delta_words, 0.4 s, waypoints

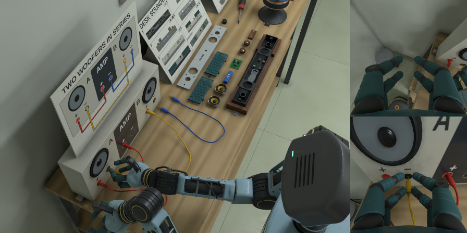R -209 1189 630, -79 44 42, 47 0 88, 14, tips 19 -15 131, 19 15 131, -19 12 131, -19 -11 131. L -225 1069 396, -67 74 5, 8 0 100, 22, tips 19 19 131, 19 -20 131, -19 -19 131, -19 19 131. Base. Camera 1266, -1 81 58, 100 1 0

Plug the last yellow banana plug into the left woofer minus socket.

R left 10 away 5 open 1t500500500i500500500m500485493r500516493 L right 0 tipaway 0 close 1t500501500i500500500m500500500r500500500 B500500500
